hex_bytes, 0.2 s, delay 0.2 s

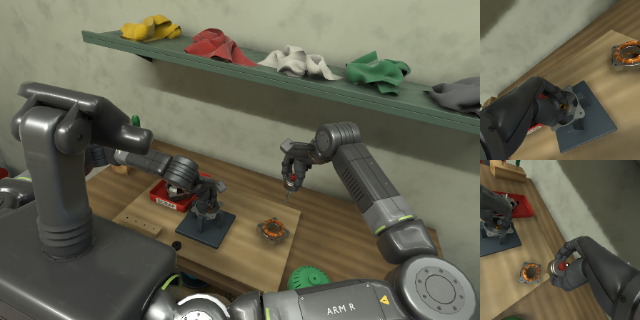R 195 457 596, 0 100 0, -23 0 97, 35, tips 15 20 125, 23 69 125, 7 71 126, -10 43 56, -22 42 50. L -36 616 633, 6 100 -3, -36 0 -93, 5, tips 14 -35 124, 25 -54 125, 6 -55 125, -10 -43 56, -22 -42 51. Base. Camera 711, 6 56 83, 99 -11 0

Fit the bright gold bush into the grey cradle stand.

800800800800800800CB18008008008008008008008008008008008008008008008017FD8078037F5800FFF80F8007FF800800800800800800800800800800800800800800800
